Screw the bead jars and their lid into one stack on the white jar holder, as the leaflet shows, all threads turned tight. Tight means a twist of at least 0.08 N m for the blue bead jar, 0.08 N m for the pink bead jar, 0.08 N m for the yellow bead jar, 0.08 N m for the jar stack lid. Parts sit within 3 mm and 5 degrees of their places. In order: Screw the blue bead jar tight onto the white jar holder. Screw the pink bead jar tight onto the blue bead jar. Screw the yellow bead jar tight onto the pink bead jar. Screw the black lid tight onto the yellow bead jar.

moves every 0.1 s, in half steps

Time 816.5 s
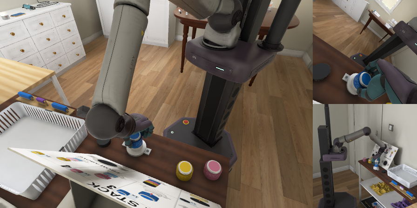C542 R480616335499600500550501586043t516517624i521576625m503574625r488569622l473571609e493505370

R500500503500654497500e394592651
R500498503498646499500e410588660
R500498503498634499500t500518497e428584661
R500498503498616499500e448578651
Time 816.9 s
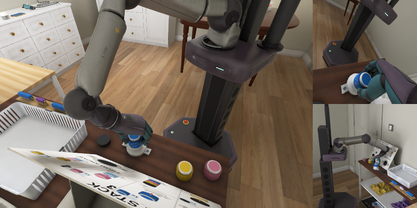C542 R480616335499600500596501528043t514517624i521575625m503574625r488569622l473571609e478518393

R500498503498600499500e467562630
R500498500498586499500e480552613
R500498500498576499500t505518497m501494498
R500498500498562499500
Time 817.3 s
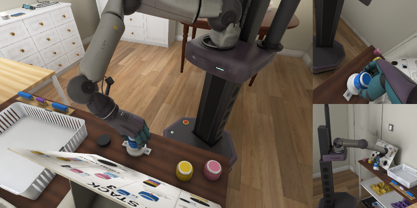C542 R480616335500600500598500482043t510517624i522575625m504575625r488569622l473571609e474527412

R502496501498548499500
Rt510517497m500493498
R500498500499516502500
R500498500t512517497
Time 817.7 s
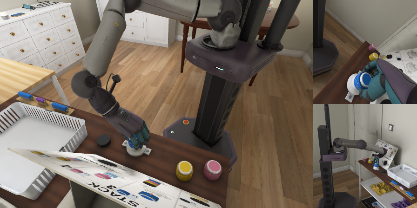C542 R480616335500600500594500467043t510517624i522575625m505575625r488569622l473571609e474526417

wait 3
R500498500500502500500t506510499i499494499m500496499
Rt500501500i500499500m500499500
Rt500498500i500502500m500502500r500502500l500502500
R500498500500500500500t500496500i500504500m500504500r500505500l500505500
Rt501491500i499509500m500509500r500512500l500514500
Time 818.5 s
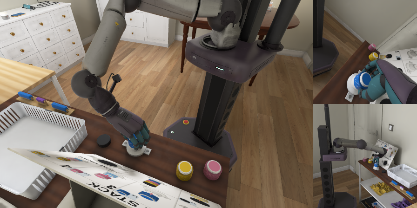C542 R480616335500600500594500466047t511515624i523577625m505577625r488570622l473572609e474526417

R502498501t502483500i499520500m500517500r500521501l500520498
R504490501t502486500i499515500m500514500
R504478501t502492500i499507500r500513499
R510458500500494500500
